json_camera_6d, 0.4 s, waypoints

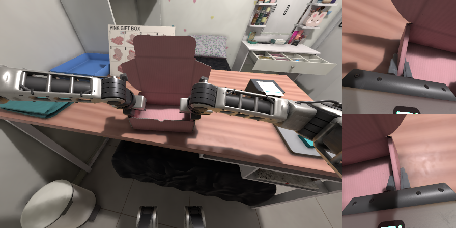R 91 -10 500, 4 16 99, 100 5 -5, 9. L -148 -25 519, 4 17 98, 100 6 -5, 9. Base. Head 0 46. Camera 384, 0 -70 -72
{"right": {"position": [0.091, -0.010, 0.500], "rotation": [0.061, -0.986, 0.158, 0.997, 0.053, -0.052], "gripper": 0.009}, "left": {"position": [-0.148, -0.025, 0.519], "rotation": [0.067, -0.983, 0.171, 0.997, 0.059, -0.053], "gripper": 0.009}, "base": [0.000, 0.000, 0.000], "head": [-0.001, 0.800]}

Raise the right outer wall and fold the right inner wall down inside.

{"right": {"position": [0.091, -0.008, 0.503], "rotation": [0.025, -0.987, 0.160, 0.996, 0.011, -0.086], "gripper": 0.006}, "left": {"position": [-0.149, -0.020, 0.523], "rotation": [0.069, -0.982, 0.177, 0.997, 0.061, -0.051], "gripper": 0.000}, "base": [0.000, 0.000, 0.000], "head": [-0.001, 0.799]}
